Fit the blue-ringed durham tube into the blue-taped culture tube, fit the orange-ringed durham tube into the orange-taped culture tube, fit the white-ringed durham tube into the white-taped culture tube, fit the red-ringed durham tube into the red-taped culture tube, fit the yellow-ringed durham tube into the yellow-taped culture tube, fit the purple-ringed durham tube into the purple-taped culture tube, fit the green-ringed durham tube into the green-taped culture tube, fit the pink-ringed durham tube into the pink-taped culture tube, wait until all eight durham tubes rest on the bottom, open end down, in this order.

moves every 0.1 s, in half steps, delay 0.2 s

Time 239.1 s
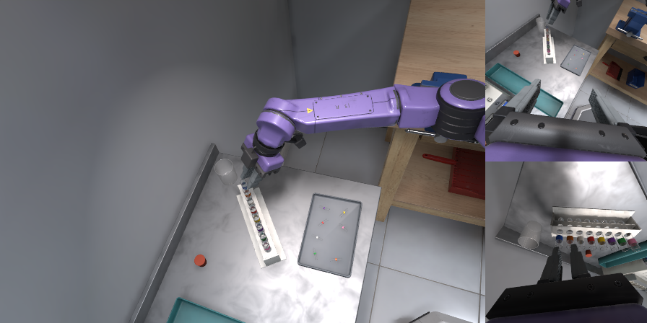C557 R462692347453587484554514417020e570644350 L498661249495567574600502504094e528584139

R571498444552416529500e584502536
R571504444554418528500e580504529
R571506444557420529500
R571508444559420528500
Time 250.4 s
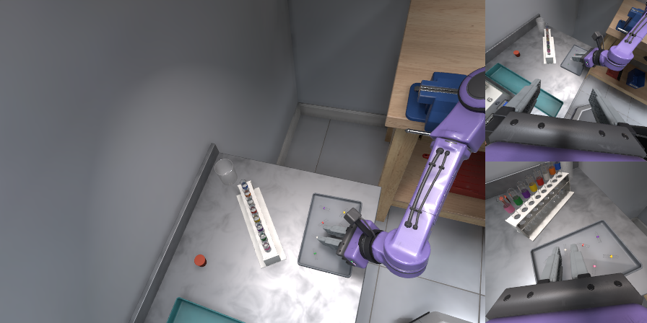C557 R504714317435564541553500585020e586647357 L498661249495567574600503505094e529584139

hold
R490508503
R482516506
R478524506
R480526505
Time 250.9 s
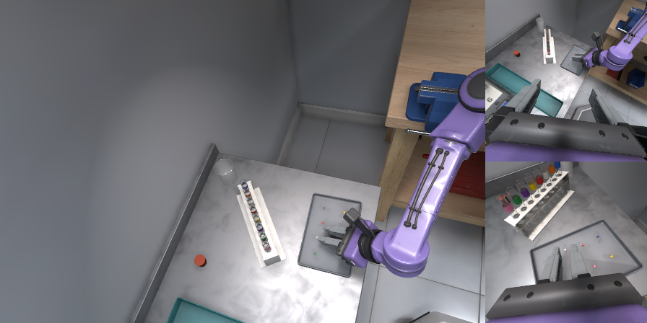C557 R503714318435564541553500585020e586647357 L498661249495567574600503505094e528584139

R486524504
R494518501
hold
hold
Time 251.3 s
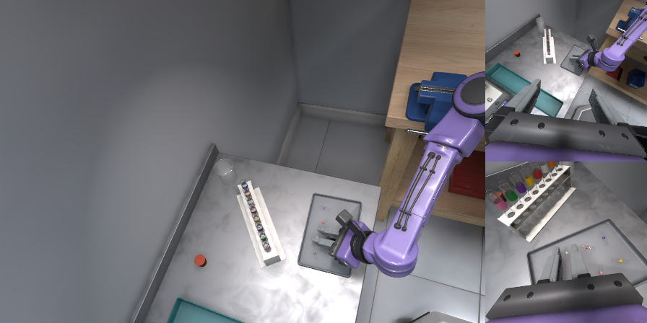C557 R500719319435564541553500585020e584649356 L498661249495567574600503505094e529584139

hold
R500502500500500500486
hold
hold
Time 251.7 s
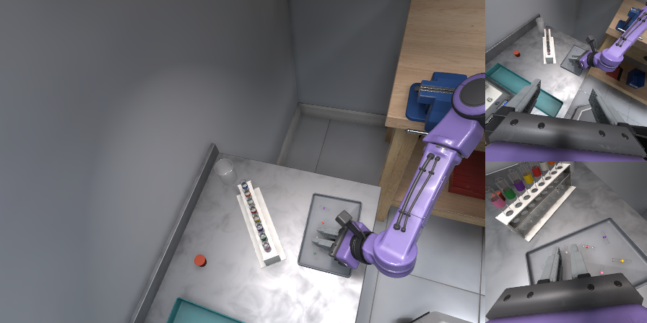C557 R500720319435564541553500585017e584649356 L498661249495567574600503505094e528584139

hold
R500498500500500500497
R500484500
R497466502503496498500
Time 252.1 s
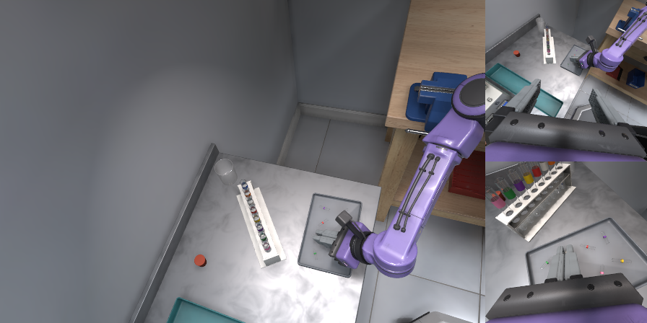C557 R500720319435564541553500585005e584649356 L498661249495567574600503505094e528584139

R485440506517484485506
R475422513532468472500
R464418517545452459500
R458424520552442450500
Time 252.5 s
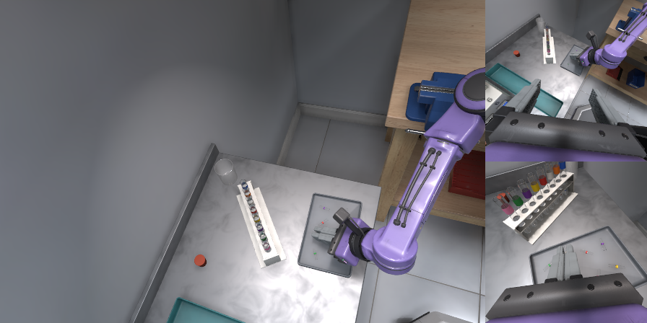C557 R499713319435565541548493587005e584647357 L498661249495567574600503505094e528584139

R454434520554436447500e478440494
R452442521556432446500
R452450521553430445500
R451456523552428446500
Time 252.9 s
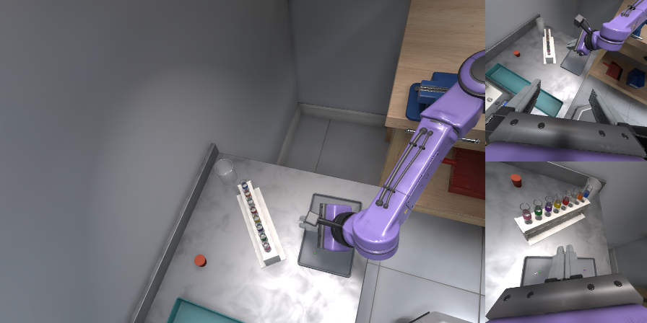C557 R492700323442570540510457590005e581635357 L498661249495567574600503505094e528584139

R452460524549428445500
R452464524547426446500
R451466523545422447500
R451470523543420447500
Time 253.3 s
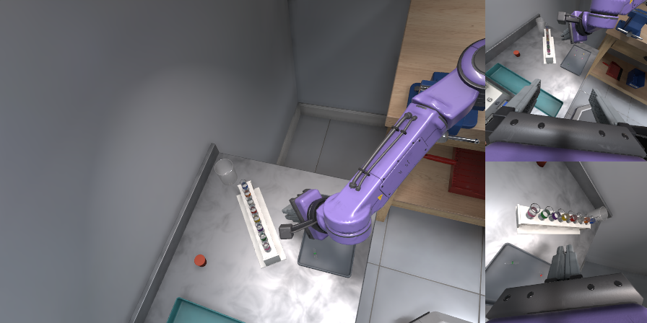C557 R483693327449576540458437565005e576626354 L498661249495567574600503505094e528584139

R452474524541420448500
R452478524539418449500e468474470
R452482524538416450500e464482468
R451486523536414451500e463488466
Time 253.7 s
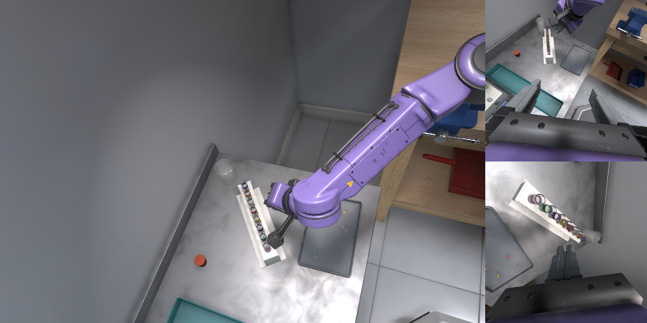C557 R475688331456582538418447520005e570618349 L498661249495567574600503505094e528584139

R451490523534414452500
R455496522531414454500
R460504519525420457500
R468514517521432464500
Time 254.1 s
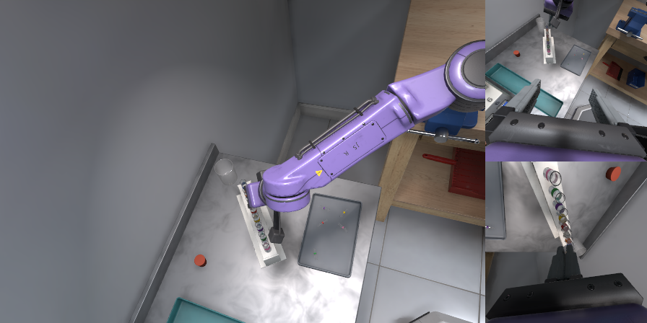C557 R467686335463586535409475466005e564615343 L498661249495567574600503505094e528584139

R477520512515452475500
R487522505508470486500
R494516501
hold
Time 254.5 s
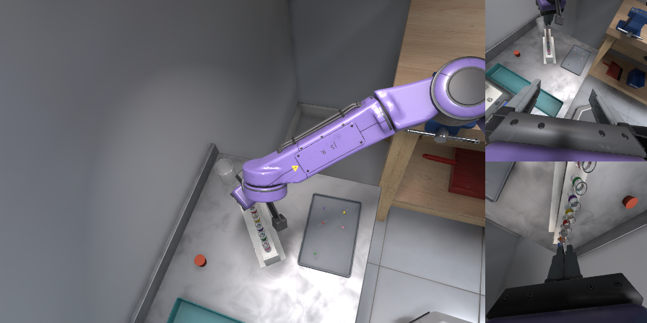C557 R461689338469589532426498433005e558616337 L498661249495567574600503505094e529584139

hold
hold
R500506500
R501512502502500499500
R501520502
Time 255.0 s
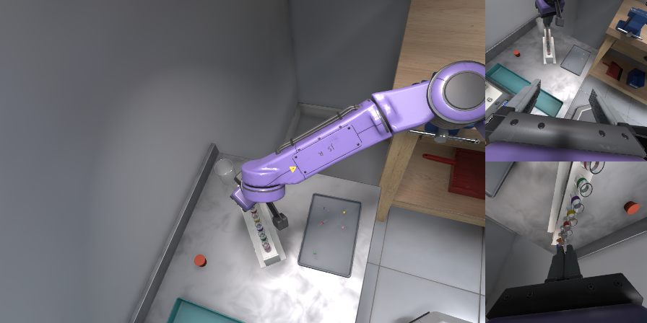C557 R461690338469590532428500430005e557618337 L498661249495567574600503505094e528584139

R500522500
R500522500
R500518500
R502512499
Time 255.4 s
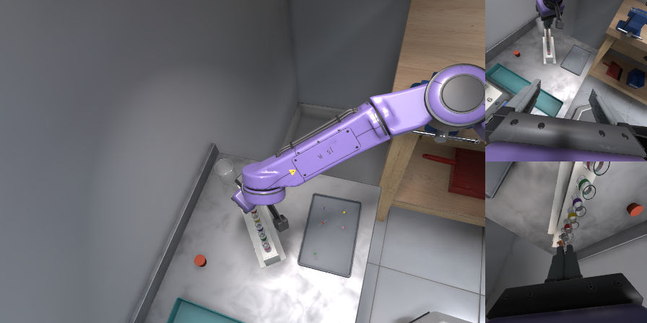C557 R461693338469590532428500430005e556619336 L498661249495567574600503505094e528584139

R502506499
hold
hold
R500500500500500500515
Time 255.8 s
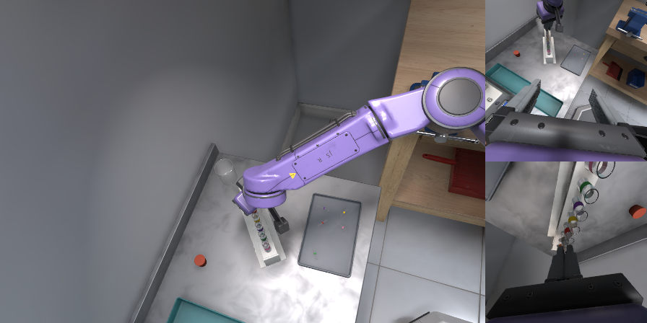C557 R461695338469589532428500430005e556620336 L498661249495567574600503505094e528584139

hold
hold
hold
hold
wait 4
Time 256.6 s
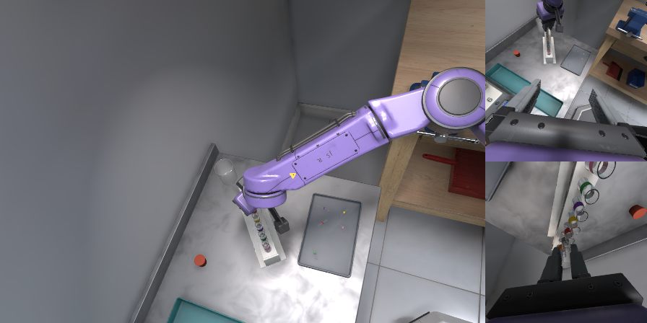C557 R461695338469589532428500430020e556620336 L498661249495567574600503505094e528584139

hold
hold
hold
R504488500497504502500
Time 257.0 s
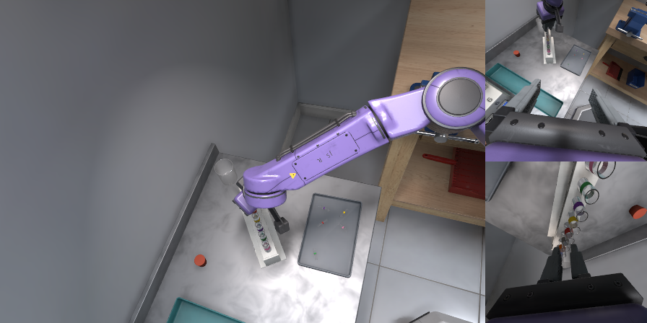C557 R461695338469589532428500430020e556620336 L498661249495567574600503505094e528584139

R512478497492512502500
R528474493484534505500
R547478488474554506500
R561486485466572506500
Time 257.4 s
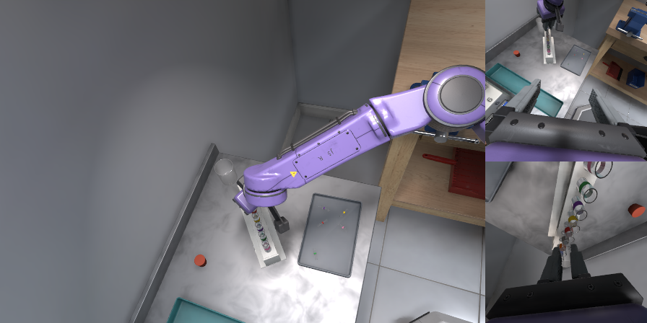C557 R461694338469590531427499432020e557619337 L498661249495567574600503505094e528584139

R569498482462580506500
R573508482463584504500
R573518482463586501500
R575526481467588499500
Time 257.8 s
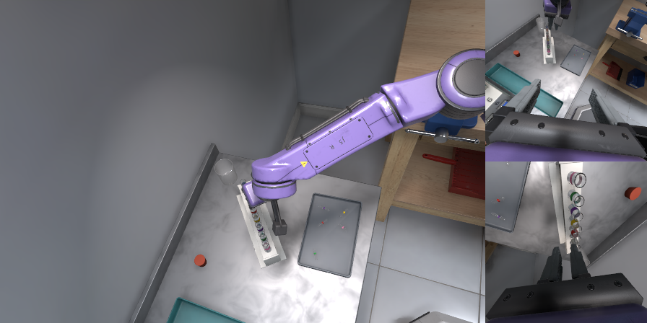C557 R470691335476594525408486465020e562617342 L498661249495567574600503504094e528584139

R575532481467590496500
R575538481471590494500e536526532
R573544482473588493500
R571558483476588491500
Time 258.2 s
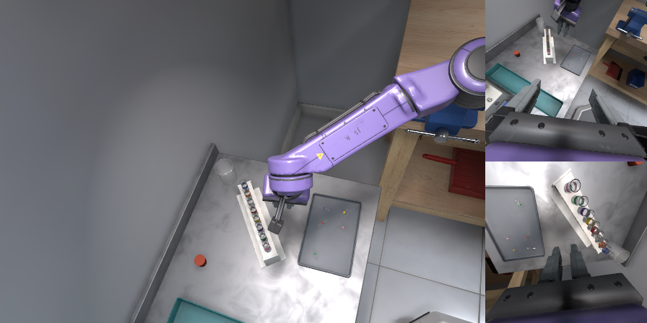C557 R483695332486598515403483519020e568618348 L498661249495567574600503504094e528584139

R566566482479584489500
R556574485484572489500
R542574489488556491500
R526562494492534495500
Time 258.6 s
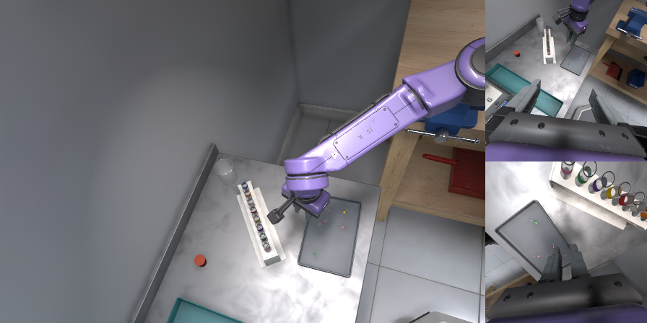C557 R495704329495600505426493567020e574624352 L498661249495567574600503504094e528584139

R514546496
R504526500
R502512499
hold
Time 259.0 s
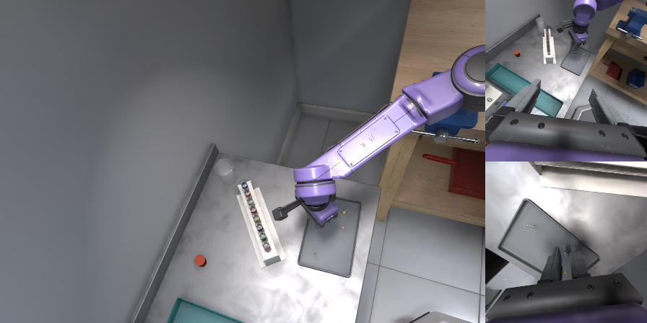C557 R501715327500600500445500584020e575630354 L498661249495567574600503505094e528584139

hold
R501506497
R502514496
R502522496
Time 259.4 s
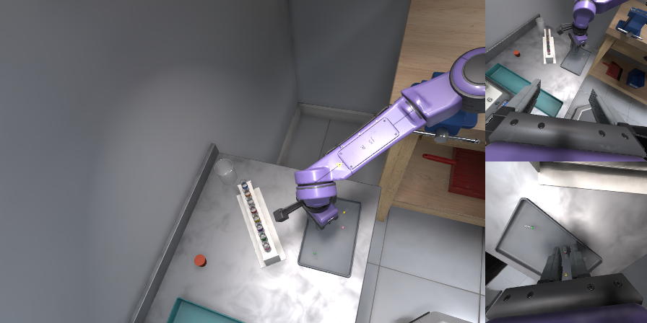C557 R501717327500600500445500584020e575630353 L498661249495567574600503505094e528584139

R502526496
R502524496
R502518499
R500510500
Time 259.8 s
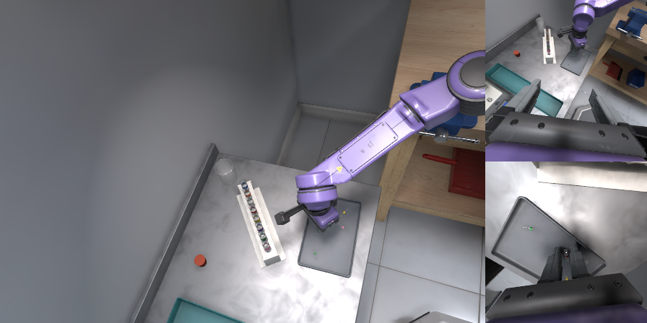C557 R501720327500600500445500584020e574632353 L498661249495567574600503505094e528584139

hold
R500502500
hold
hold
R500500500502500499486
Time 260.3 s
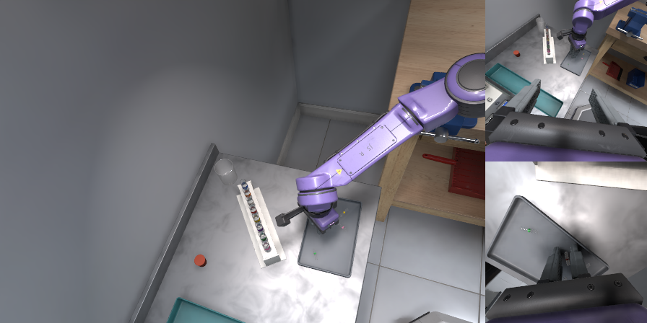C557 R501722327500600500445500584020e574633353 L498661249495567574600503505094e528584139

hold
hold
hold
R500490500
R500476500498500501497
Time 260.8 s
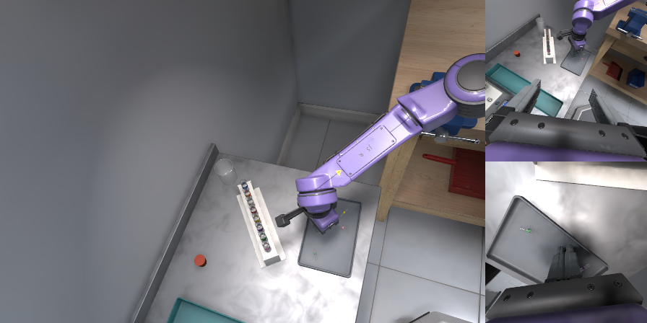C557 R501722327500600501445500584005e573633353 L498661249495567574600503505094e528584139

R489448502501506509500
R474418504504516523500
R453396507508528542506
R436388510510538559500
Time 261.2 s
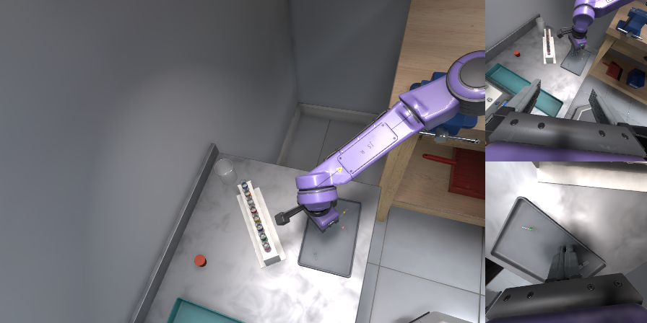C557 R501719327499600500446499584004e574631353 L498661249495567574600503505094e528584139

R423394511506544573500e551492523
R414406512502546581500
R408420513497546585500
R404432515493544590500
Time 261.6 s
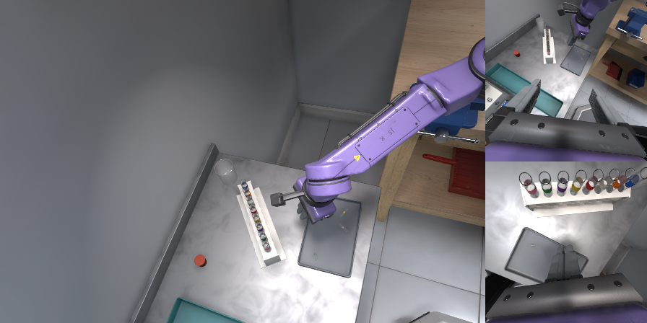C557 R491701328470595509467481592005e582626357 L498661249495567574600503504094e528584139

R403444513488538593500
R405456512483534596500
R414470512480528591500
R425490510479520582500e485592486
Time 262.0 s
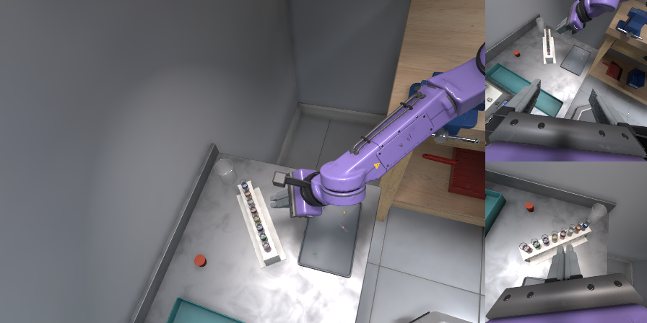C557 R475688331430569520505476597005e585630359 L498661249495567574600503505094e528584139

R446506507483512566500e485584483
R467522503491506543500
R485522502495502524500
hold
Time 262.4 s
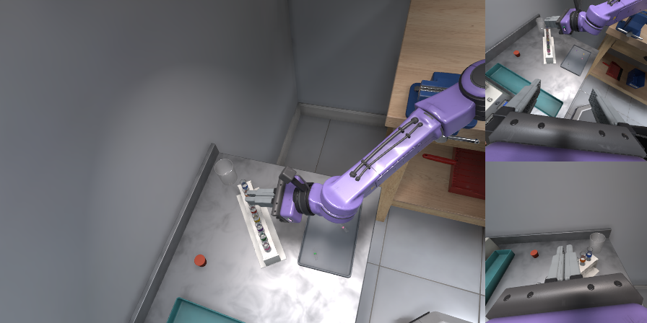C557 R462685333409531526526495596005e583643357 L498660249495567574600503505094e528584139

hold
hold
hold
R500502500
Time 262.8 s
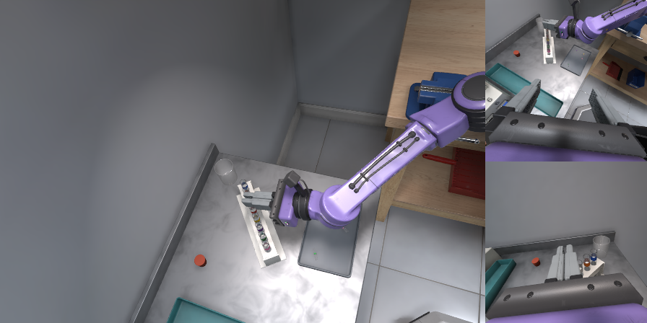C557 R460687333406522526527500596005e582648355 L498661249495567574600503505094e528584140

R500502500
R500508500
R500514500
R502522499
R502526499
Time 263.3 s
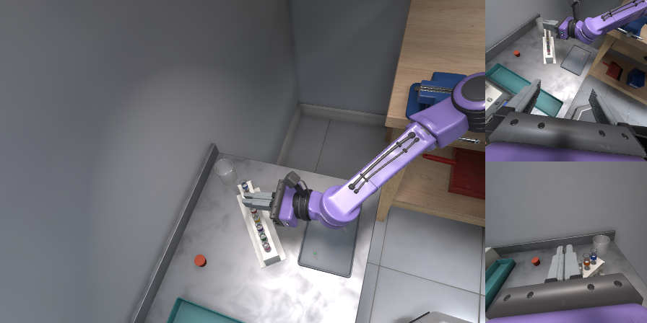C557 R460688333406522526527500596005e582648355 L498661249495567574600503505094e528584139

R502526499
R500522500
hold
R500506500
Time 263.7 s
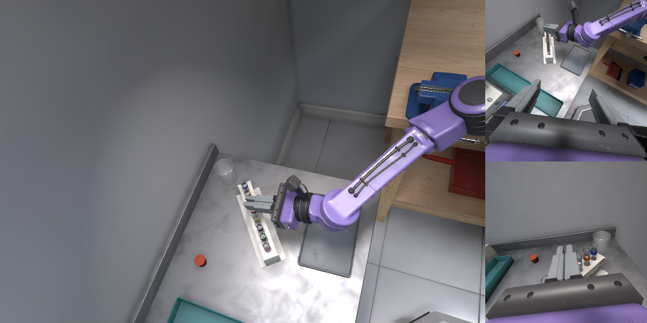C557 R460692333406522526527500596005e581650355 L498661249495567574600503505094e528584139

hold
hold
hold
R500500500500502500515
hold
